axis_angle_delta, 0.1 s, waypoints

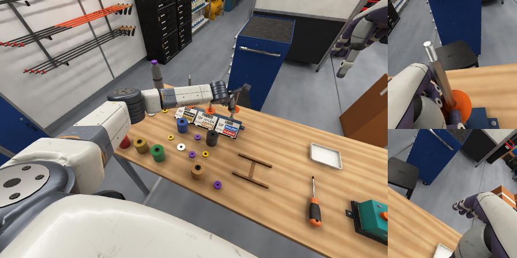R 610 -134 455, 0 0 -100, 100 0 0, 96, tips 15 -12 123, 21 106 124, 4 106 125, -13 107 122, -28 104 102. L 713 93 109, 13 -40 -91, -95 -31 1, 10, tips 18 -28 106, 18 -63 108, 7 -45 65, -10 -42 58, -22 -41 53. Base. Head 25 51. Camera 119 33 645, 57 27 -78, 43 -90 0

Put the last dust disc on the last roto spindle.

right position: 0.0 0.0 0.0
left position: 0.0 0.0 -4.2; rotation: 0.13 -0.21 -0.97 0.6; gripper: 0.8; thumb: 0.0 -0.1 -0.1; index: 0.1 0.5 -0.2; middle: 0.0 0.0 0.0; ring: 0.0 0.0 0.0; little: 0.0 0.0 0.0
